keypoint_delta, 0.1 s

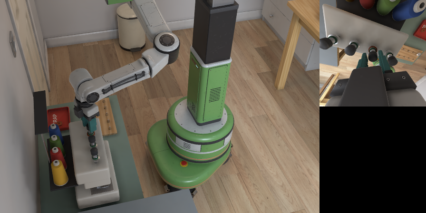R -271 1113 1070, 0 100 0, -68 0 74, 34. Base. Camera 2128, 0 69 73, 100 0 0

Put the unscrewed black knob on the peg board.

R500500500478499488522499513
